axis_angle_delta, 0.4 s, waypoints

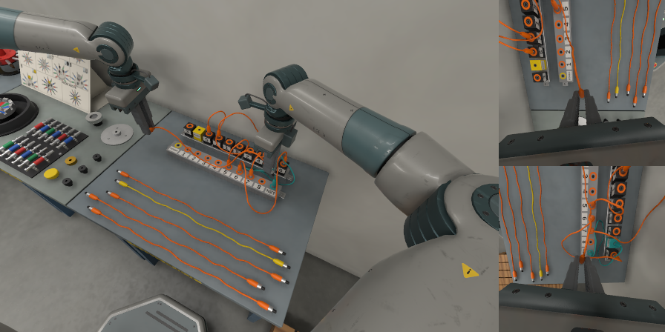R 655 -173 181, 4 -2 -100, 99 -14 4, 13. L 616 224 174, 5 1 -100, -99 -12 -5, 13. Base. Camera 263 -250 682, 58 20 -79, 42 -90 8

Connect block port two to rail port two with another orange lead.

right position: 9.3 6.6 1.9; rotation: 0.98 -0.15 -0.12 28.2; gripper: 0.0
left position: 5.9 -6.9 1.3; rotation: -0.98 -0.13 0.14 28.3; gripper: 0.0
base: 0.0 0.0 0.0
